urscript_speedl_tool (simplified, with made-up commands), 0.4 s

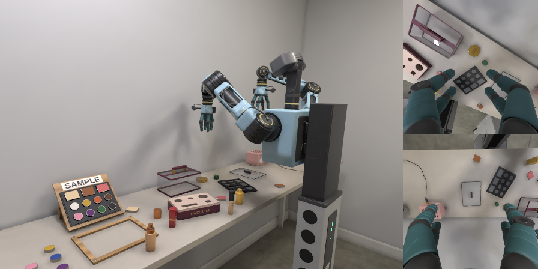R 358 65 1538, 0 100 0, -70 0 -72, 112, tips 19 -66 131, 19 66 131, -19 66 131, -19 -66 131. L 32 180 1413, 0 100 0, 27 0 96, 54, tips 19 35 131, 19 -35 132, -19 -35 132, -19 35 132. Base. Camera 497, 0 15 99, 100 -3 0

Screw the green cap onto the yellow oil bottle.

right: speedl(in_tool([0.000, -0.001, 0.000, 0.00, 0.00, 0.00]), a=5)
right: rq_move(0)
right: set_thumb([0.000, 0.000, 0.000])
right: set_index([0.000, 0.000, 0.000])
right: set_middle([0.000, 0.000, 0.000])
right: set_ring([0.000, 0.000, 0.000])
left: speedl(in_tool([-0.063, 0.090, 0.206, 0.00, 0.00, -0.60]), a=5)
left: rq_move(141)
left: set_thumb([0.000, 0.000, 0.000])
left: set_index([0.000, -0.001, 0.000])
left: set_middle([0.000, -0.001, 0.000])
left: set_ring([0.000, -0.002, 0.000])
set_base([0.000, 0.000, 0.000])
